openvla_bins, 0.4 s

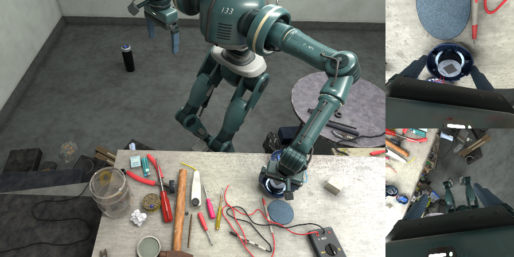R -99 -289 914, -1 64 77, -69 -56 46, 110. L 298 194 971, 4 51 86, -95 -26 20, 104. Camera 1699, 1 -64 -77

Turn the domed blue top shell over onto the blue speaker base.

128 128 128 128 128 128 255 133 123 123 110 124 131 218
